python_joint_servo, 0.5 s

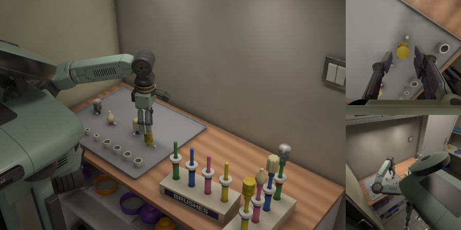R joints -68 105 67 118 66 102 6, 610 34 97, 0 0 -100, -88 -47 0, 46. Torso joints 591. Base. Camera -240 -874 993, 60 56 -57, 67 -74 -2
arm.servo_j([-1.178, 1.825, 1.177, 2.062, 1.154, 1.780, 0.104])
arm.gripper.move(0.046)
torso.move(0.591)
base.move(0.000, 0.000, 0.000)

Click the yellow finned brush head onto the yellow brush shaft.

arm.servo_j([-1.188, 1.770, 1.260, 2.121, 1.237, 1.722, 0.093])
